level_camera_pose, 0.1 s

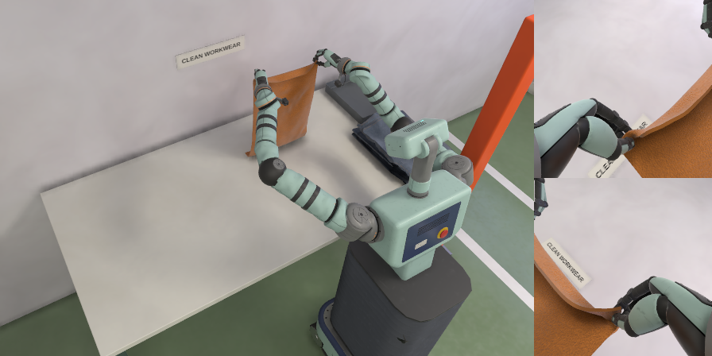R 231 1117 1619, -54 66 52, -48 -75 45, 0, tips 14 37 102, 18 48 105, 3 46 104. L 0 1116 1489, -17 66 74, 15 75 -64, 2, tips 12 -34 103, 18 -48 106, 3 -49 106. Base. Camera 1554, 2 75 66, 100 -3 0
R558779655446566552452425545000t500500500i500500500m500500500 L500779622483566574515575436002t500500500i500500500m500500500 B500500500

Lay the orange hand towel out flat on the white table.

R560783651447568550449427546000t501512495i499488495m500496499 L502783618485568572514573433000t503485494i499513495m501506497
